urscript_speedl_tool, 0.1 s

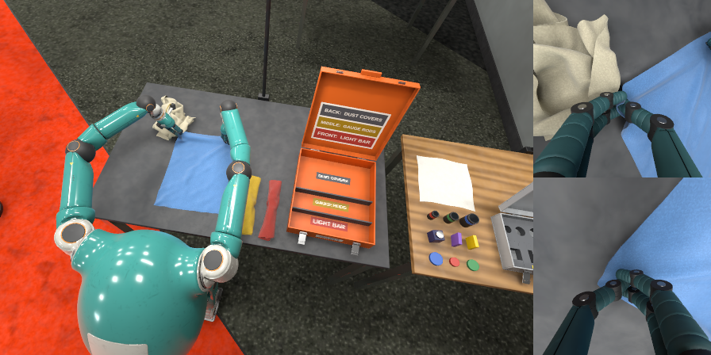R -124 1109 778, -4 100 3, -78 -2 -62, 0, tips 0 3 143, 12 0 144, -12 -3 145. L -365 1081 795, 33 94 11, 81 -22 -55, 0, tips 0 1 145, 12 -2 145, -12 -6 147. Base. Camera 1124, 4 89 46, 100 -5 0

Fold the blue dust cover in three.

speedl(in_tool([-0.004, 0.001, -0.021, 0.00, 0.00, 0.00]), a=5) # right
rq_move(255) # right
set_thumb([0.000, 0.000, 0.000]) # right
set_index([0.000, 0.000, 0.000]) # right
set_middle([0.000, 0.000, 0.000]) # right
speedl(in_tool([0.011, 0.023, 0.009, 0.00, 0.00, 0.00]), a=5) # left
rq_move(254) # left
set_thumb([0.000, 0.000, 0.000]) # left
set_index([0.000, 0.000, 0.000]) # left
set_middle([0.000, 0.000, 0.000]) # left
set_base([0.000, 0.000, 0.00])
